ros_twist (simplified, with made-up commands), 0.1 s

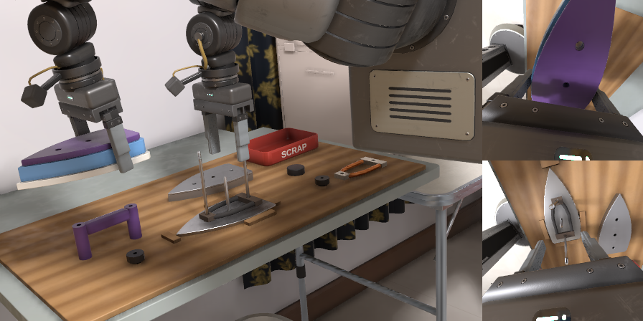R 478 7 911, 0 0 -100, 98 -19 0, 70. L 528 234 966, -3 -13 -99, 98 -19 0, 103. Base. Camera -222 796 1237, 62 -72 -31, -78 -62 -10

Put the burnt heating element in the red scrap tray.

right_twist: {linear: {x: -0.004, y: -0.001, z: -0.163}, angular: {x: 0.00, y: 0.00, z: 0.00}}
right_gripper: {position: 0.065}
left_twist: {linear: {x: 0.000, y: 0.000, z: 0.000}, angular: {x: 0.00, y: 0.00, z: 0.00}}
left_gripper: {position: 0.093}
cmd_vel: {linear: {x: 0.000, y: 0.000}, angular: {z: 0.00}}
